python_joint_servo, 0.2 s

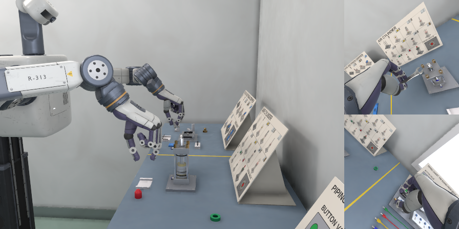R joints 129 83 -122 117 82 -61 26, 500 -370 273, 0 0 -100, 98 17 0, 12, tips 15 28 124, 16 66 126, 7 44 74, -10 40 66, -22 39 60. L joints 84 48 -82 123 50 -90 83, 528 166 230, 4 0 -100, -98 -17 -4, 6, tips 15 -35 125, 24 -56 126, 7 -55 126, -10 -43 56, -22 -42 51. Torso joints 713. Base. Camera 629 -1068 517, -9 98 -20, 100 9 -1
right.servo_j([2.254, 1.446, -2.127, 2.039, 1.429, -1.057, 0.461])
right.gripper.move(0.012)
right.move_thumb(0.015, 0.028, 0.124)
right.move_index(0.016, 0.066, 0.126)
right.move_middle(0.007, 0.044, 0.074)
right.move_ring(-0.010, 0.040, 0.066)
right.move_little(-0.022, 0.039, 0.060)
left.servo_j([1.471, 0.843, -1.430, 2.149, 0.871, -1.571, 1.444])
left.gripper.move(0.006)
left.move_thumb(0.015, -0.035, 0.125)
left.move_index(0.024, -0.056, 0.126)
left.move_middle(0.007, -0.055, 0.126)
left.move_ring(-0.010, -0.043, 0.056)
left.move_little(-0.022, -0.042, 0.051)
torso.move(0.713)
base.move(0.000, 0.000, 0.000)

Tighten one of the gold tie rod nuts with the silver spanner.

right.servo_j([2.256, 1.445, -2.126, 2.038, 1.431, -1.059, 0.461])
right.move_index(0.015, 0.066, 0.126)
right.move_middle(0.006, 0.043, 0.073)
right.move_little(-0.021, 0.039, 0.060)
left.servo_j([1.450, 0.801, -1.470, 2.183, 0.826, -1.701, 1.642])
left.gripper.move(0.000)
left.move_thumb(0.016, -0.051, 0.120)
left.move_index(0.023, -0.051, 0.124)
left.move_middle(0.006, -0.045, 0.121)
left.move_little(-0.021, -0.041, 0.052)
torso.move(0.711)
